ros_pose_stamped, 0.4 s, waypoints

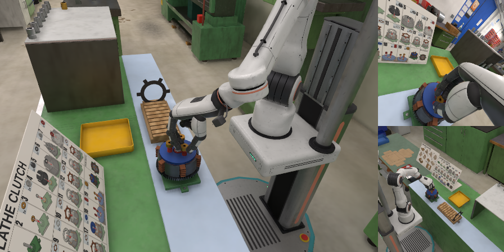R 451 117 977, 6 -5 -100, 68 -73 8, 14, tips 22 49 176, 33 83 176, 9 86 177, -14 57 90, -30 56 81. Base. Camera 643 704 1498, -26 -77 -59, -95 30 4
pose: {position: {x: 0.4510, y: 0.1172, z: 0.9765}, orientation: {x: 0.930, y: 0.365, z: 0.018, w: 0.034}}
gripper: {position: 0.0140}
thumb: {thumb_x: 0.0222, thumb_y: 0.0491, thumb_z: 0.1756}
index: {index_x: 0.0327, index_y: 0.0828, index_z: 0.1763}
middle: {middle_x: 0.0085, middle_y: 0.0859, middle_z: 0.1774}
ring: {ring_x: -0.0139, ring_y: 0.0570, ring_z: 0.0899}
little: {little_x: -0.0301, little_y: 0.0561, little_z: 0.0810}
base: {forward: 0.0000, left: 0.0000, turn_left: 0.000}

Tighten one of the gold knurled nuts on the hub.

pose: {position: {x: 0.4550, y: 0.1184, z: 0.9762}, orientation: {x: 0.999, y: 0.033, z: 0.005, w: 0.041}}
gripper: {position: 0.0000}
thumb: {thumb_x: 0.0243, thumb_y: 0.0783, thumb_z: 0.1646}
index: {index_x: 0.0308, index_y: 0.0718, index_z: 0.1724}
middle: {middle_x: 0.0080, middle_y: 0.0701, middle_z: 0.1705}
ring: {ring_x: -0.0137, ring_y: 0.0580, ring_z: 0.0831}
little: {little_x: -0.0298, little_y: 0.0579, little_z: 0.0754}
base: {forward: 0.0000, left: 0.0001, turn_left: 0.000}
